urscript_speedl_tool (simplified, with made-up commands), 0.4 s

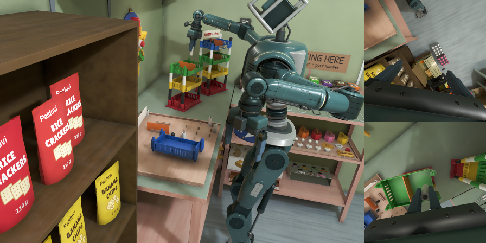R 87 409 1976, -12 99 6, 53 1 85, 18. L 218 466 831, -1 100 1, 64 1 -77, 110. Base. Camera 1580, 3 42 91, 100 -7 0

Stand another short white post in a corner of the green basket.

right: speedl(in_tool([0.054, 0.065, 0.044, 0.00, 0.00, 0.00]), a=5)
right: rq_move(239)
left: speedl(in_tool([0.000, 0.000, 0.000, 0.00, 0.00, 0.00]), a=5)
left: rq_move(0)
set_base([0.000, 0.000, 0.000])
